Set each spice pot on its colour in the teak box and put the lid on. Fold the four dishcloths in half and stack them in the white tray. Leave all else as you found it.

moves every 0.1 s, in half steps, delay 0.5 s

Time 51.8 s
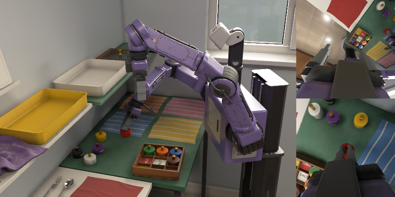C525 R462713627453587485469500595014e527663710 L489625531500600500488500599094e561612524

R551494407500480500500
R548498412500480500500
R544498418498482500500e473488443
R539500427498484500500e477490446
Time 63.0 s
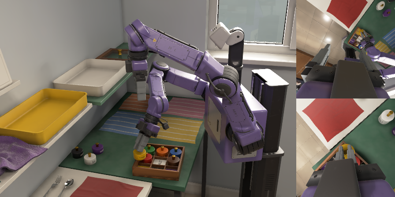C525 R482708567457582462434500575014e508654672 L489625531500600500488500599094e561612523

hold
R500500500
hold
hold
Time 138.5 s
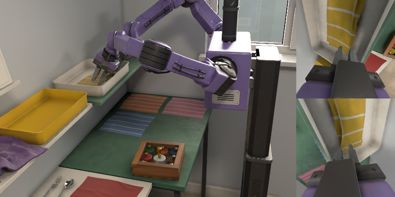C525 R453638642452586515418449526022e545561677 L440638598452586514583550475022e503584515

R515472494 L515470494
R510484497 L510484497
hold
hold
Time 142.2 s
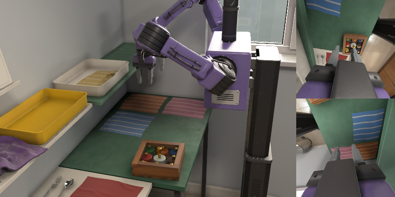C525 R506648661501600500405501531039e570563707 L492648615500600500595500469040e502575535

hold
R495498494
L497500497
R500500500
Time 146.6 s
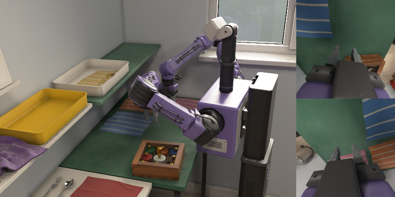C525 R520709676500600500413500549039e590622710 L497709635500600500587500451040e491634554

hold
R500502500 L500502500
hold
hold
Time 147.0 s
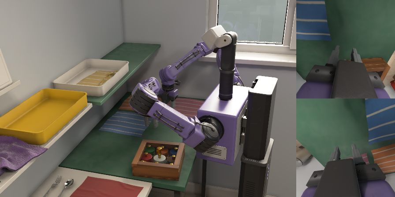C525 R520716676500600500413500549039e591630709 L497716635500600500587500451040e491642553

hold
R494504505500498500500 L495504504500498500500
R485508513 L489508512
R474514525500494500500 L481514521500494500500
R463518533500494500500 L473518527500492500500
R452524542500490500500 L467522535500490500500
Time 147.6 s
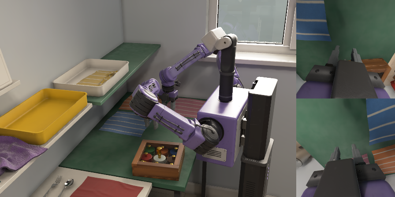C525 R520717676500600500413500549039e591632709 L497717635500600500587500451040e491644553

R443526550500488500500 L459526542500490500500
R434530555501488502500 L450528546501488502500
R425530557501488502500e446538513 L443530550501488502500e490530547
R421530555501490502500 L436528548501488502500e489536546
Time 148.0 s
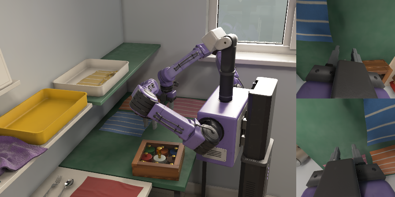C525 R517718679500600500412501547039e589633710 L495718637500600500588499453040e491644555

R417526553501490502500 L432526546500490500500
R415524547501492502500 L425524541500492500500
R412520544 L421520539501494502500
R414518537500496503500 L422518534
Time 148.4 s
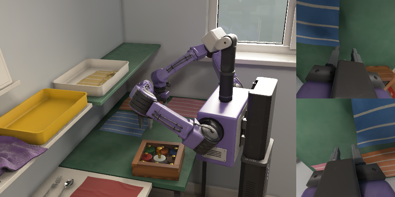C525 R509722686501600500409501542039e583637712 L489722643501600499591499458040e490647562

R419516531 L425514528501498502500
R428512523 L431512523e495540535
R436508520 L436508520
R446506516 L446508516
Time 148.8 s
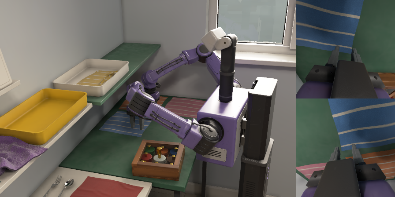C525 R495727695501600500407501537039e572643712 L478727651501600499593499463040e488653570

R455504514500500500500 L456506513
R466504510 L466504510
R474502506 L475502508
L485502504
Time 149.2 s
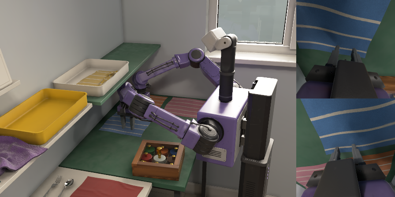C525 R480730701500600500406500535039e561650709 L464730657500600500594499465040e488659577

hold
hold
R500500500
hold
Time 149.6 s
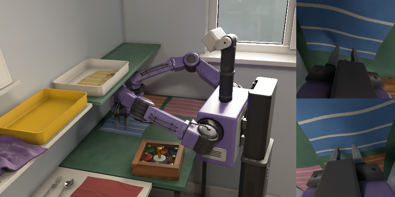C525 R473731703501600500406501535039e555655706 L457730659500600500594500465040e488664582

hold
R498506501 L500504500
R497516503501500502500 L502516499
R497522503 L502522499
R497520503 L502520499
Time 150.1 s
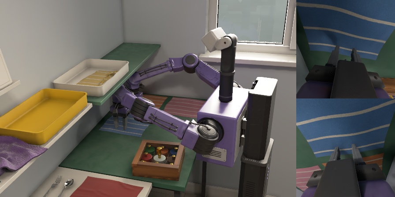C525 R472731704500600500406500535039e553656705 L455731659500600500594500465040e488665583

R498514501 L500514500
R500508500 L500510500
R500508500 L500508500
L500508500
L500510500
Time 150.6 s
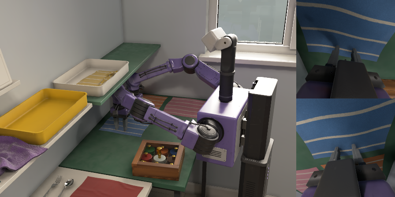C525 R471733704500600500406500535039e553657705 L455733659500600500594500465040e488666583

R500506500
L500508500
R500508500
hold
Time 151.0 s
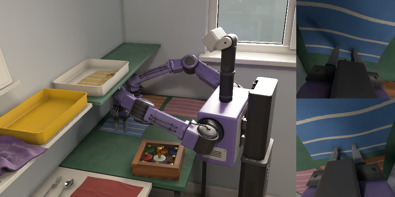C525 R471734704500600500406499535039e552657705 L455734659500600500594500465040e488666583

hold
R500508500500500500496 L500506500500500500495
hold
R497506500
L496508501
R497506500500500500495 L496508501500500500496
hold
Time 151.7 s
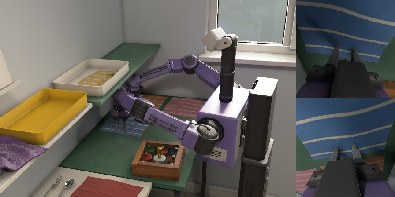C525 R471734704500600500406500535039e552658705 L455734659500600500594500465038e488666583

R498508501
hold
R498508501500500500495 L496506501498500501494
hold
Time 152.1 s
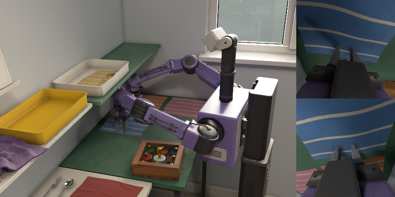C525 R471734704500600500406500535031e552658705 L455734659500600500594500465032e488666583

L497508500
hold
R496506501500500500494 L497508500501500502495
hold
R497508500 L496508501
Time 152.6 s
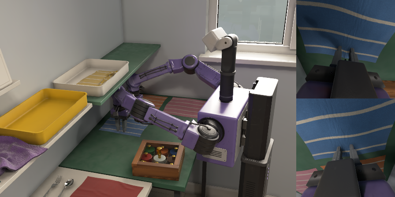C525 R471734704500600500406500535027e552658705 L455734659500600500594500465026e488667583

hold
R497508500500500500495 L496508501500500500495
hold
hold
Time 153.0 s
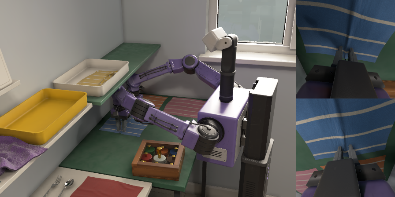C525 R471734704500600500406500535021e552658705 L456734659500600500594500465022e488666583

hold
R497508503500500500495 L496506501500500500495
L496508501
hold
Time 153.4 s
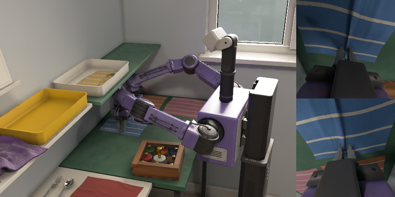C525 R471734704500600500406500535016e552658705 L456734659500600500594500465017e488666583

hold
R498508501500500500494 L496508501498500501494
R498508501500500500494 L496508501498500501494
R498508501500500500495 L496508501500500500495
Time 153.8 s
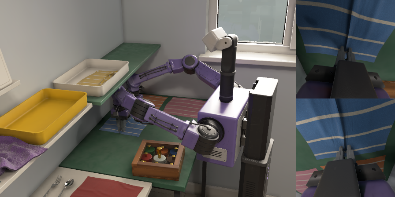C525 R471734704500600500406500535012e552658705 L455734659500600500594500465013e488666583

hold
hold
hold
hold
hold
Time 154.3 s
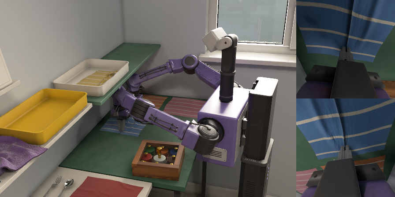C525 R471734704500600501406500535003e552657705 L455734659500600500594500465004e488666583

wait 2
R497508503500500500512 L496508501500500500512
hold
R498508501
hold
R500508500500500500513 L500508500498500501513
hold
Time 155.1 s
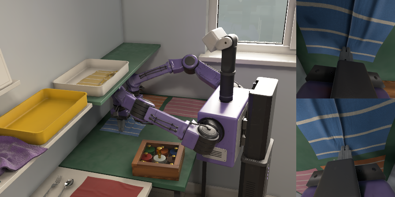C525 R471734704500600501406500535002e552657705 L455734659500600500594500465002e488666583

R500510500
hold
R500508500499500498514 L500510500500500500514
hold
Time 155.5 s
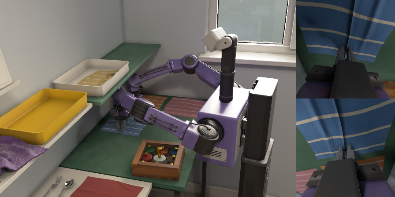C525 R471734704499600501406499535025e552657705 L455734659500600500594500465025e488666583

L503508500
hold
hold
hold
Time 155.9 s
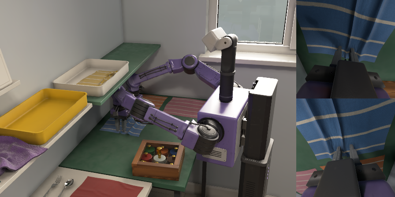C525 R471734704499600501406499535038e552657705 L455734659499600500594501465038e488666583

hold
L501508502499500498500
R502508499500500497500
hold
L503508500
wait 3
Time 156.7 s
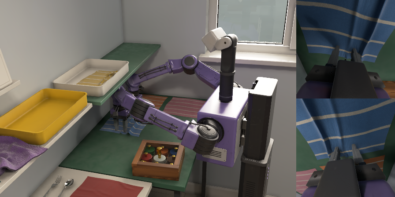C525 R471734704500600500406500535040e552658705 L455734659500600500594500466040e488666583

L503508500500502497500
hold
hold
L503508500499500498500
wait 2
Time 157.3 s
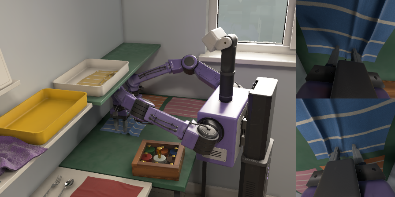C525 R471734704500600500406500535040e552658705 L455734659500600500594500466040e488666584

hold
R503510500499500498495 L501508502499500498495
hold
R503508500
hold
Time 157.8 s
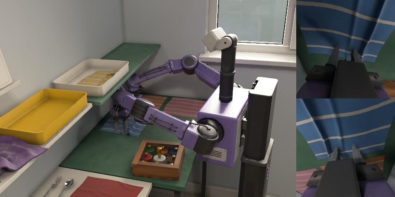C525 R471734704500600500406500535040e552658705 L455734659501600500594499465040e488667584

R502508499500500500494 L503508500500500497495
R502510499
L503510500
hold
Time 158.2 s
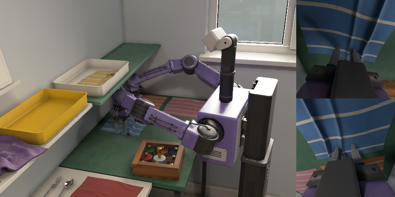C525 R471734704500600500406500535036e552658705 L455734659501600499594499465036e488667584

R500508500500500497496 L503508500499502498494
hold
L501510502
hold
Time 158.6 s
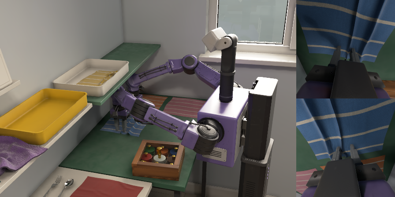C525 R471734704500600500406500535030e552658705 L455734659501600500594499466031e488667584

R500508500500500500495 L501510502499500498495
hold
R500510500
L502508499
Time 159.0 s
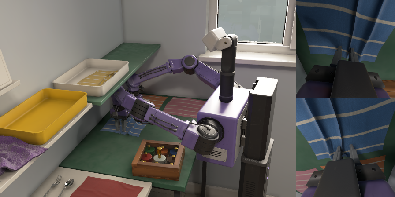C525 R471734704500600500406500535026e552658705 L455734659501600500594499465026e488667584

R500510500499500498495 L502508499500500497495
hold
L500510500
R500508500
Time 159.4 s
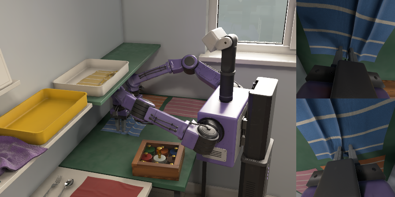C525 R471734704500600500407500536021e552658705 L455734659500600499594499465022e488667584

R500508500500498500495 L500510500499500498494
hold
hold
R498510501
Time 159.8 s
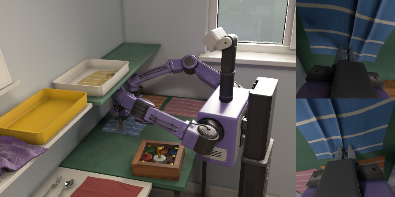C525 R471734704500600500407500536017e552658705 L455734659501600500594499465017e488667584

R498510501500500497494 L501508502499500498494
R498508501500500497494 L501508502499500498494
R498508501500500500495
R498510501500500500500 L500510500
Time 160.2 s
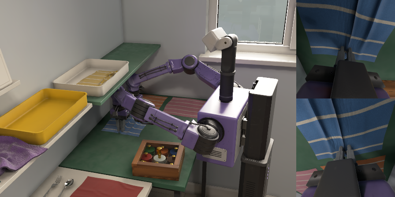C525 R471734704500600500406500535012e552658705 L455734659501600500594499465012e488667584

hold
hold
R498508501 L500508500
hold
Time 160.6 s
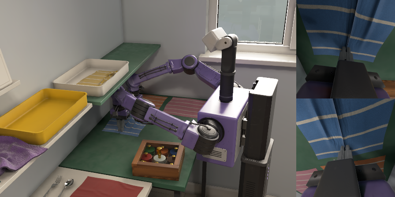C525 R471734704501600500406500535004e552658705 L455734659501600499594499466003e488667584

R498510501
L500510500
hold
hold
R500508503
L500508500
R500510503
hold
L500510500
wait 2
R498508501 L500508500
hold
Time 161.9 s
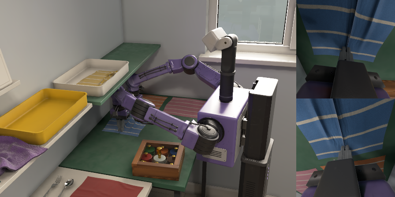C525 R471734704500600500406500535002e552658705 L455734659501600500594499466003e488667584

R498510501
L500510500
hold
hold
hold
L501508502
R500508503
hold
R500510503 L500510500
hold
L500508500
hold
hold
R498508501 L500510500
hold
hold
R500510503 L500508500
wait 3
L501510502
hold
R500508503
L500508500
R498510501
hold
L500510500
